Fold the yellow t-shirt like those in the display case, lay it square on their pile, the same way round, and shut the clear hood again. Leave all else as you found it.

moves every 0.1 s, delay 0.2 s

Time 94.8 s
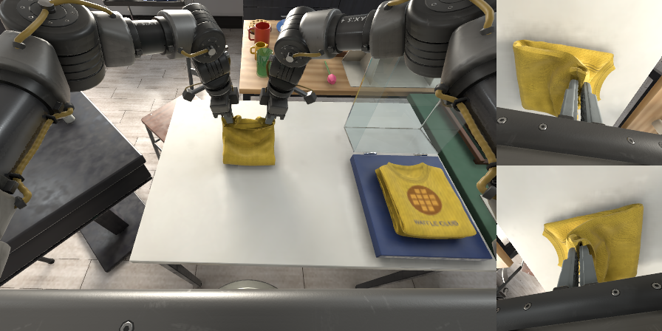C556 R515628383487598516497516401004e566535333 L485628385514598515503484599007e433541334 E500556

R500512514502500500500 L500512514502500500500
R500513512502500500500 L500513513502500500500
R500513511 L500513511502500500500
R500514509502500500500 L500514509
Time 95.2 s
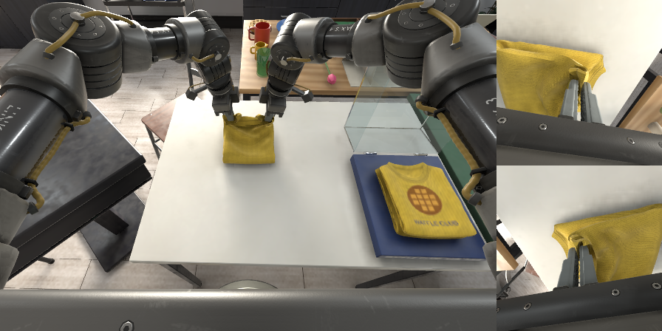C556 R515633390486597518498518402004e561540334 L485633391514598517503482598007e438545334 E500556

R500514507 L500514507502500500500
R500513505 L500513505
R500511503501501500500 L499511503
R500508501 L500508502501500500500
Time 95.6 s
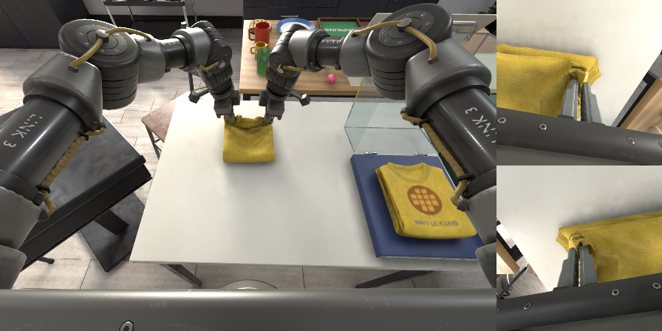C556 R515639394486597520498520402004e558546334 L485639395514597519503480598007e443550333 E500556

R500506500501500499500 L500506500
L500503499501500500500
hold
hold
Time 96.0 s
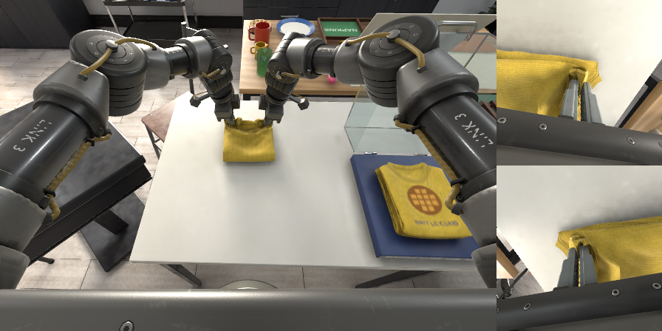C556 R515642395487597521497521402004e557549334 L485642396514597520503479598007e444553333 E500556

hold
R501497499e501494500 L500497499
R501494497 L500494498499500500500
R500489494499500501500 L500489495
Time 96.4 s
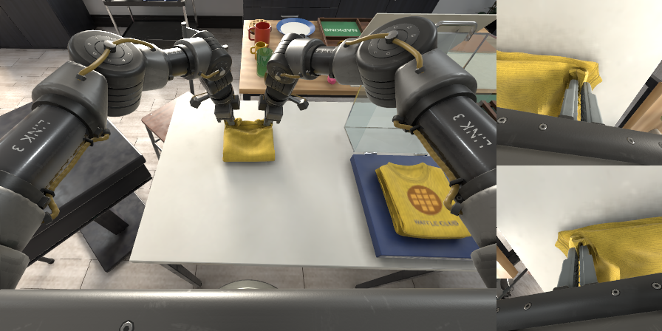C556 R515643395487597521497521402004e557549334 L485643396514597520503479598007e443553333 E500556

R500486491 L501486493499500500500
R500482489498500500500 L501483491498500500500
R500481487497500500500 L500481489497500500500
R500480486497500500500 L500480487497500500500
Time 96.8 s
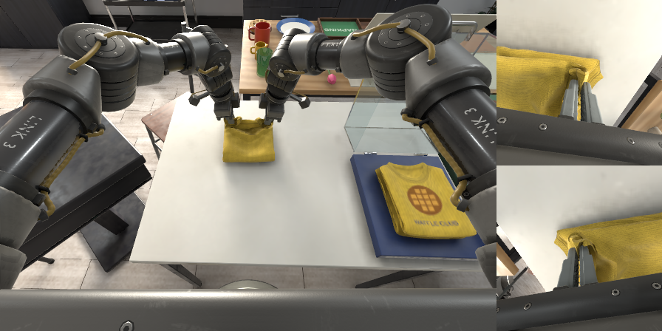C556 R515639393486597520497520402004e560545334 L485639394514597519503480598007e441550334 E500556

R500480484497500500500 L499478486497500500500
R500480483496500500500 L499480483496500500500
R499481482496499500500 L500480482496500500500
R500483483496500500500 L499483483496500500500e492485499
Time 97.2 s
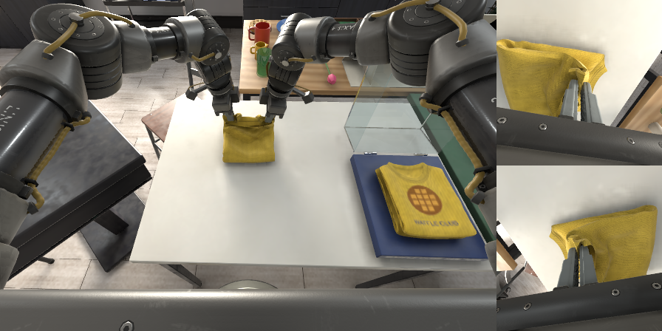C556 R515632388487598517497517402004e564538333 L485632390514598516503483599007e437544334 E500556

R500486484496500500500 L500486484496500500500e495487499
R500490487496500500500 L500491486e495490499
R500494489 L500494489498500500500e495493499
R500499493498500500500e501496499 L499499493498500500500e499499500
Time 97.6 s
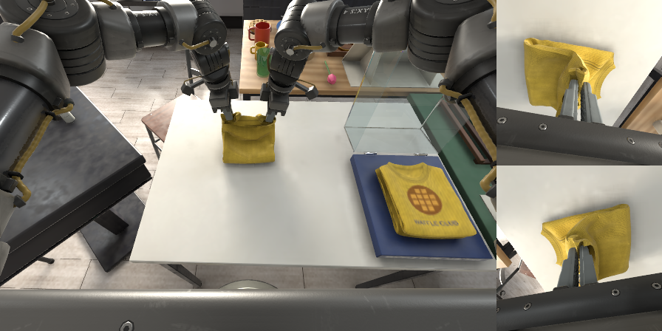C556 R515624381486598512497512401004e567532333 L485624383514598511503488599007e433538334 E500556

R499503497498500500500 L500503497497500500500
R500508502498500500500 L500508502
R500513506 L500513506
R500516511 L500516511
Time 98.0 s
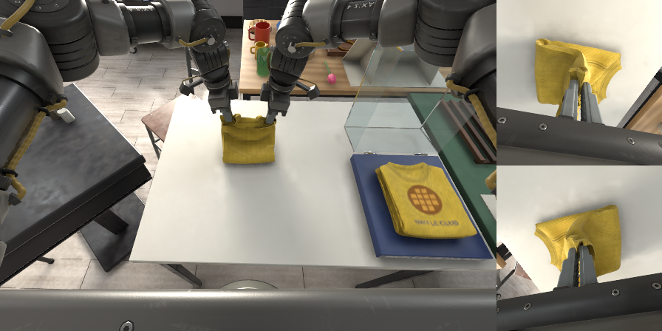C556 R515622377486599508497508400004e567530333 L485622379514599507503492600007e432537334 E500556

R500518514 L501518514
R501519514 L501519514
R501520514 L500520514
R500519512501500500500 L500519512501500500500
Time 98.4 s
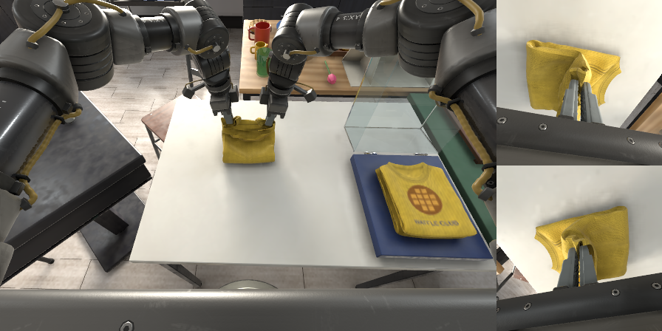C556 R515628381486599507497507400004e564536333 L485628383514599506503493600007e437542334 E500556

R500519510 L500518510
R500516508502500500500 L500516508
R500514506 L501514507501500500500
R500510504 L500510504
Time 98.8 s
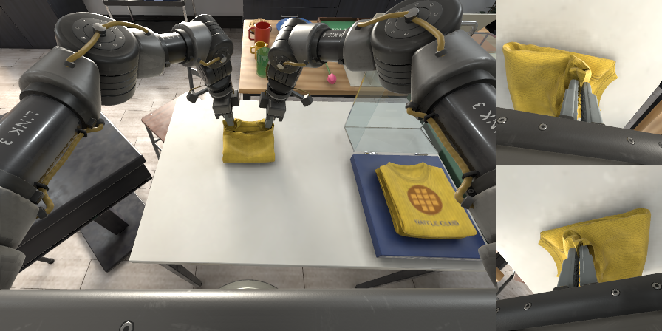C556 R515637386486599508497507400004e558543334 L485637388514599507503493600007e444548333 E500556

R500507503 L500507502501500500500
R500503502 L499503502
hold
L500500500
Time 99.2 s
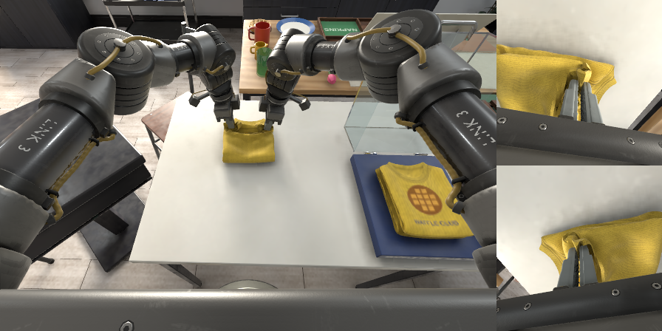C556 R515641388486599509497509400004e556547334 L485641390514599507503492600007e447552333 E500556

hold
R500500499500500500511 L500500499500500500509
R500500498 L500500498
R500499497500500500524 L500500497500500500524
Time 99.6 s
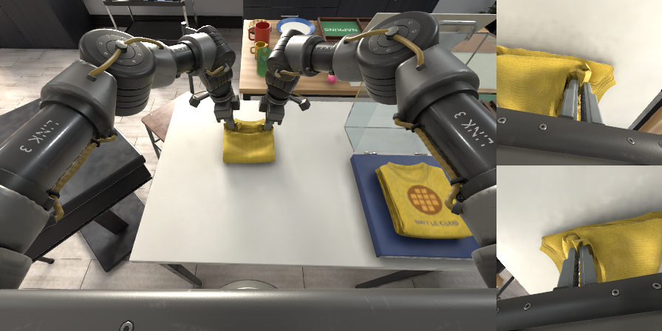C556 R515642389486599509497509400004e556548334 L485642391514599508503492600007e447553333 E500556

R500499496 L500499496
R500499496500500500516 L500499495500500500516
R500500496 L500499495
R500499496500500500516 L500500495500500500516
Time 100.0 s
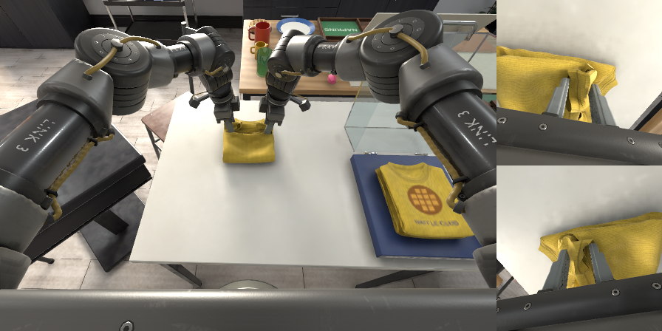C556 R515642388486599509497509400031e557547334 L485642390514599508503492600031e446552333 E500556

R499499496 L500500496
R500499497 L500499496
R500500498 L500499497
hold
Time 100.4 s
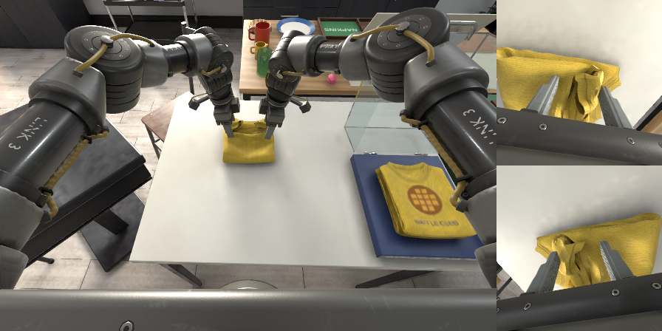C556 R515642386486599509497509400061e559546334 L485642388514599508503492600061e443552333 E500556

hold
hold
L500500500501500500500
R499501500501500500500 L501501500
R499502501502500500500 L501502501502500500500
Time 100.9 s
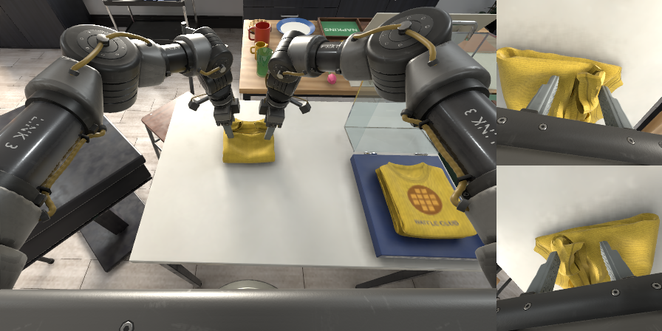C556 R515642385486599509497509400061e559546334 L485642387514599508503492600061e442551334 E500556

R499502502503500500500 L502502502503500500500
R499502504504500500500 L502502504504500500500
R499501506504500500500 L502502505504500500500
R499501507504500500500 L501501508504500500500
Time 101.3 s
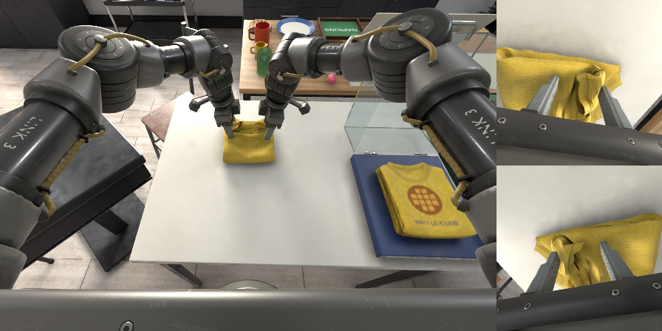C556 R515642386486598511497511401061e560547334 L485642388514598511503489599061e441552334 E500556

R500500510505500500500 L501500510505500500500
R500499512505500500500 L500499512506500500500
R501498513505501500500 L500499513505500500500
R500498514506500500500 L500498514506500500500
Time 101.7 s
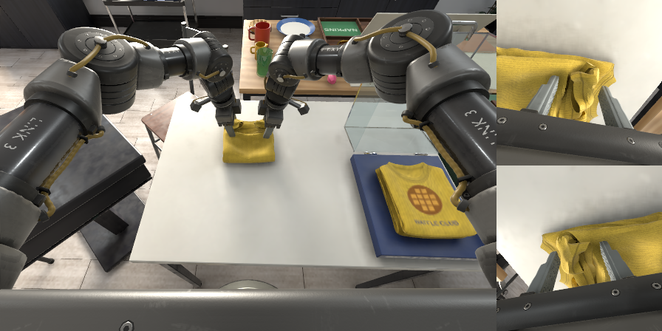C556 R514643389486597518498517402061e560547334 L486643391514598517503482598061e441552334 E500556

R500498515507500500500e498497500 L501498515506500500500
R501499515507500500500e498498500 L500498515507500500500
R500498515507500500500e499501500 L501498515507500499500
R501498515507500500500 L500498515507500499500
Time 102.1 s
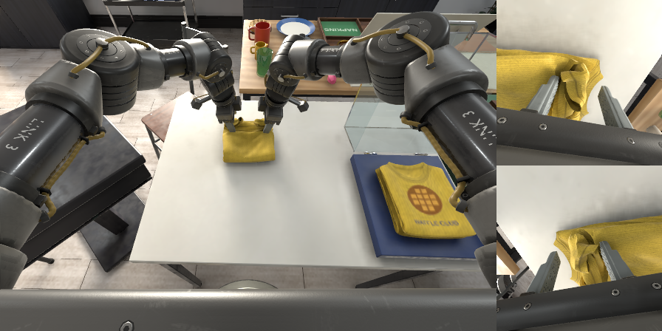C556 R515642395486596526497526403061e559547334 L486642397514596525503475597061e441553334 E500556

R501499515507500500500 L500499515507500500500
R501499515508500499500 L500498515508500500500
R501499514508500499500 L501499514508500500500
R500499514508500500500 L500499515508500500500
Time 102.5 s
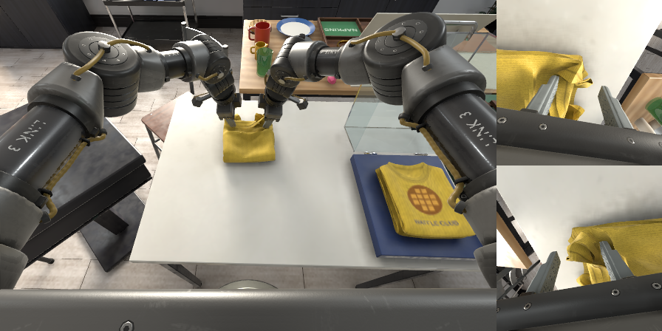C556 R515641401486593535497535406061e559548334 L486641403515593534503465594061e441554333 E500556

R500499515508500500500 L501499515508500500500
R501500515507500500500 L501499514507500499500
R500499515507500500500e500510500 L501500514507500499500
R500498514506500500500e501512500 L499499514506500500500
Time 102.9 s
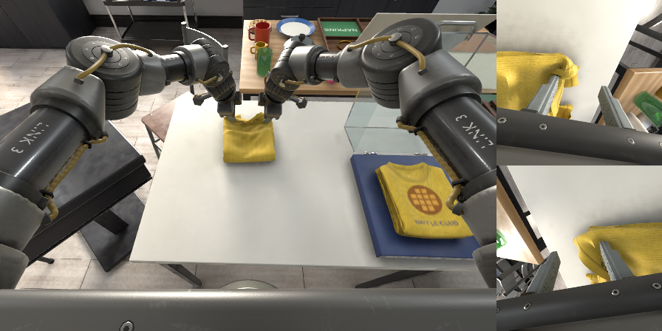C556 R515641408487588545498545411061e559550334 L486641409515588544503455589061e441556333 E500556

R500497512505500500500e500508500 L500497513505500500500
R501493510e500504500 L501492511503500500500
R501488507502500500500 L500488507502500500500
R501483503 L500482502501500500500
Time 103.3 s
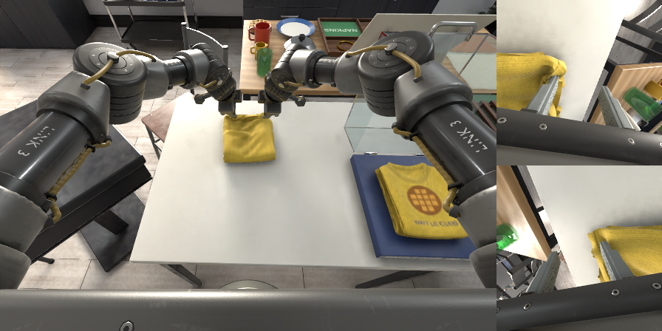C556 R515641413487584552498553415061e559554334 L487641415515584552502447585061e442558333 E500556

R500479497499500500500 L500479497499500500500
R499477490496500500500 L499477491496500500500
R499477485493500500500 L499477485493500500500e495474502
R499479482492500500500 L500479481492500500500
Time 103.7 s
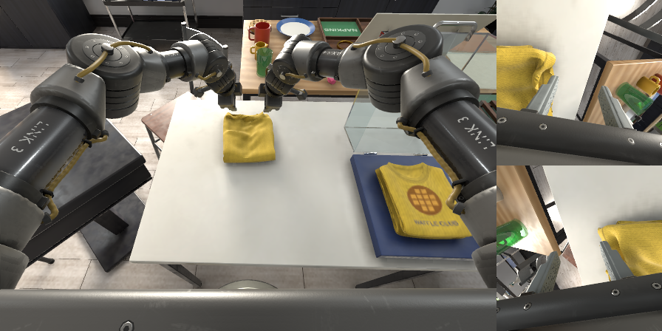C556 R515634415487584553498553415061e560551334 L487634416515584553503447584061e441554333 E500556

R500482481492500500500 L500482481492500500500
R500486484493500500500 L500487484493500500500
R500491488495500500500 L499490489495500501500
R500496494 L500496493
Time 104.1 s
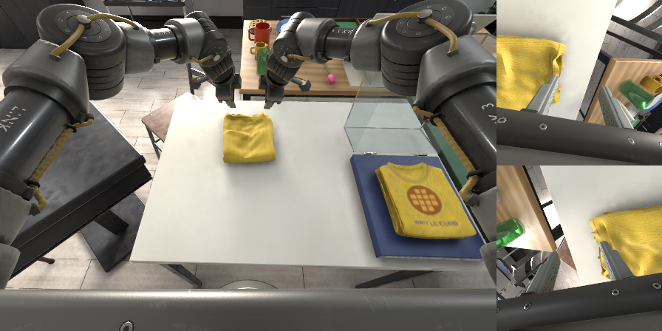C556 R515627409487588546498546411061e563543334 L486627411515588545502454589061e438544334 E500556

R500499498
L500500500
hold
R500500499
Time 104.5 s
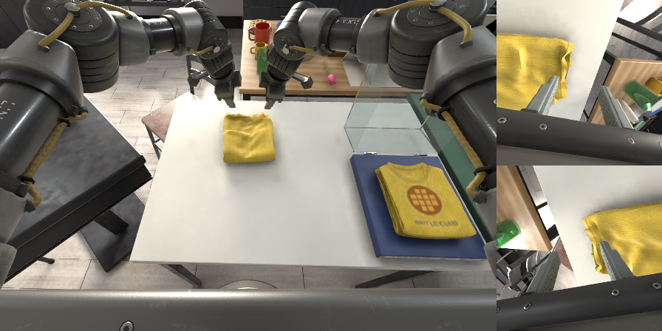C556 R515623405487590541497541409061e564540334 L486623406515590540503459591061e438542334 E500556

R503499493499500500500 L498501497499499500500
R507498486497499500497 L497501494497499500506
R511498478495498500500 L494501490496498501500
R514498470493497500500 L493501487495497501508
